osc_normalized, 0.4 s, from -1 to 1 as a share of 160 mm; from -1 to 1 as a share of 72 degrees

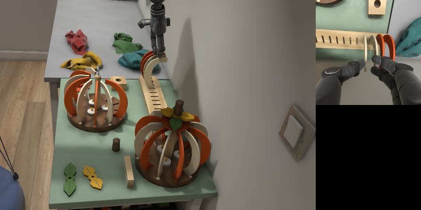R 911 98 214, 18 9 -98, -1 100 9, 13, tips 0 -19 177, 15 17 178, -15 17 178. Base. Camera 580 -1170 830, 23 79 -57, 97 -19 13

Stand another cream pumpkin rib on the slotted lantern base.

[-0.003, -0.077, -0.122, 0.001, 0.000, 0.005, 0.83, 0.000, 0.000, 0.000, 0.000, 0.000, 0.000, 0.000, 0.000, 0.000, 0.000, 0.000, 0.000]
